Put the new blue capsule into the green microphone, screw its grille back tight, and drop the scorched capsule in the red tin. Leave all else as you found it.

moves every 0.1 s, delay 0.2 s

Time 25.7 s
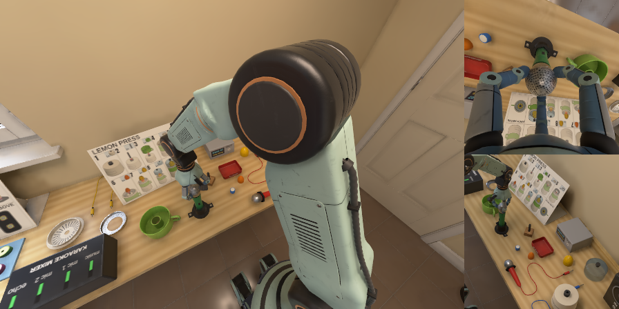C546 R463630336500600500406500466044t500470646i524515646m473515646e515515292

R500500501500442500500
R500500500501442500500
R500500500501443500500
R500500500500442500500
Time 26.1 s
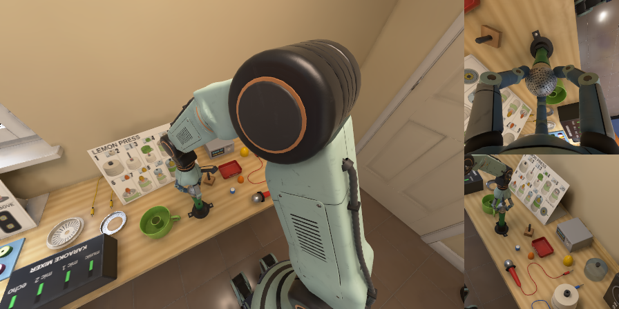C546 R463630336500600500467499405044t500470646i524515646m474515646e515515292

R500499500500446500500
R500493500501468500500
R500487500501488500500
R500490500500498500500
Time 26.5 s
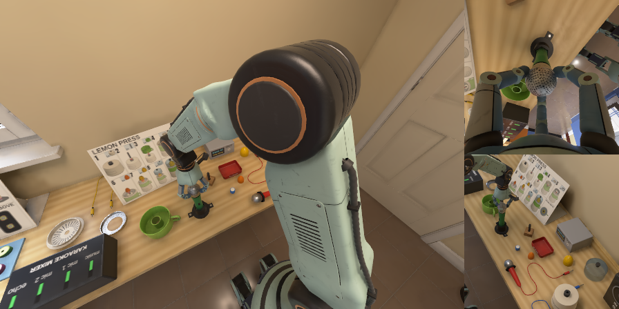C546 R463630336500600500541500409044t500470646i524515646m474515646e515515292

R500496500
hold
hold
R500485500
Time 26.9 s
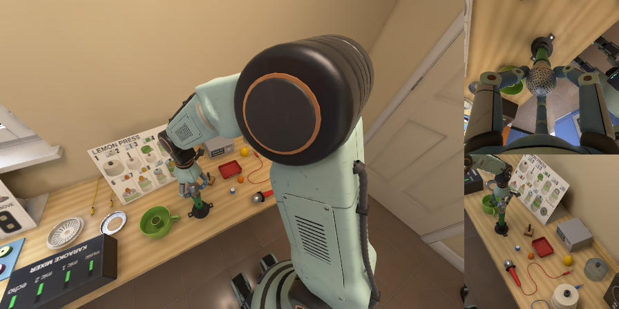C546 R463626336500600500558500419044t500470646i524515646m474515646e517513290

R497472503500501500500
R485475513500502500500
R471485524500503500500
R463498531500504499500
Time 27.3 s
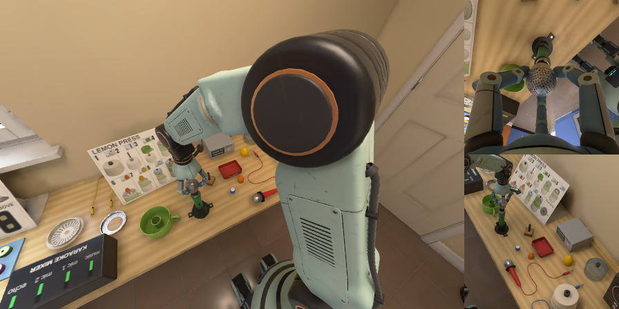C546 R463620337500600500558500418044t500470646i524515646m474515646e519512288

R462507532500504500500
R466519529500503500500
R472531524500503501500
R483542514501503501500
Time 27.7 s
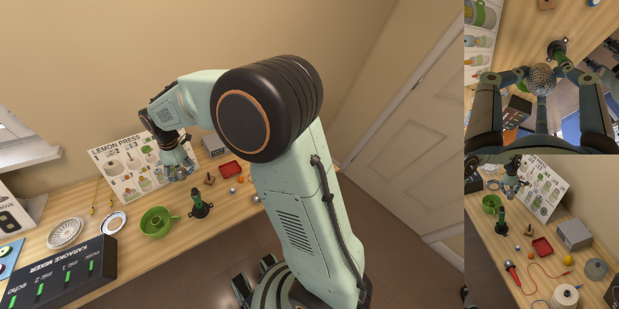C546 R449617349500600500553500415044t500470646i524515646m474515646e508520297

R493549506
R498553501
R500552500
R501552499
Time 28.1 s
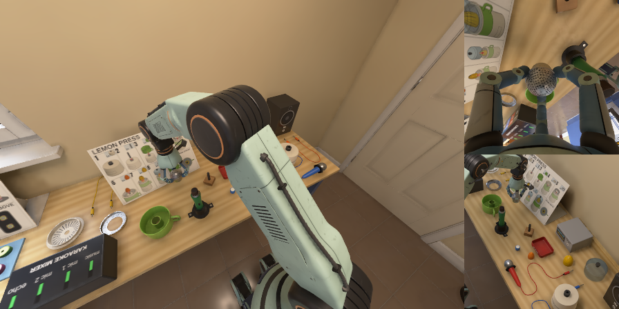C546 R441631356501600500550499414044t500470646i524515646m474515646e498532305

R501550499
R501545499500499500500
R501539500i469478481m534482480
R500527500
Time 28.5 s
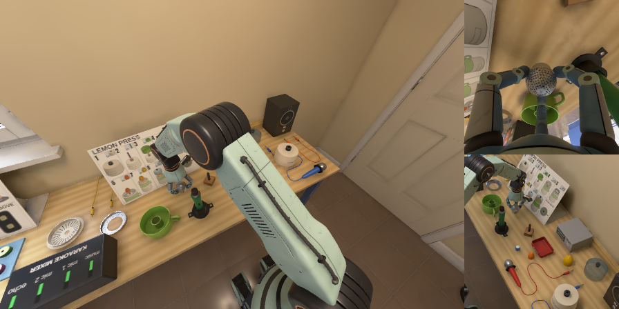C546 R440657356500600500550500414044t500470646i524515646m474515646e492542311

R500516500
R500506500
hold
hold
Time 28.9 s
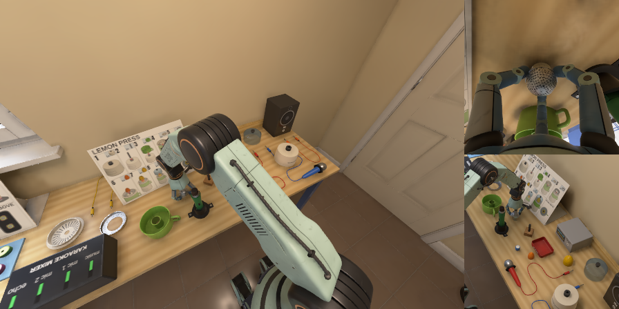C546 R440670356501600500551499414044t500470646i525515646m474516646e489550314

R500502499t500514495i482489492m518490492
Rt500499500i499500500m501500500
Rt500498500i502501500m498501500
Rt500496500i503502500m497502500
R500501500t500493500i508505500m494504500
Rt500492500i508505500m493504500
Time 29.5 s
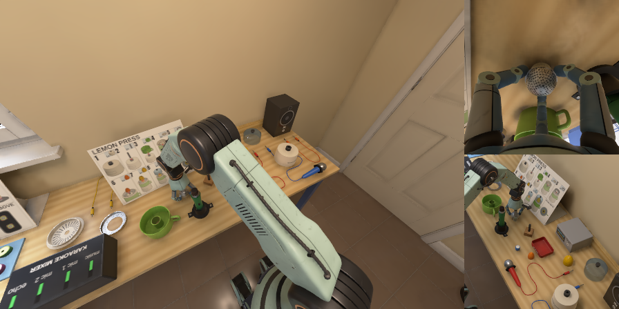C546 R440670356500600500551500414048t500467646i527516646m473516646e488550314

Rt500495501m495503501
Ri502501501m497501501
R500491500
R500476500
